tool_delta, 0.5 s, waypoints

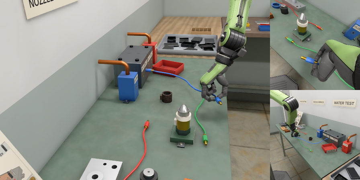R 272 495 861, 22 94 -25, -97 23 -2, 0, tips 17 35 106, 19 55 108, 7 45 63, -10 43 56. Base. Camera 1417, -2 45 89, 100 5 0

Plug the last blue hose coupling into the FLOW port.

R504518444487489538500t502513493i503489493m500500500r500499501 B500500500
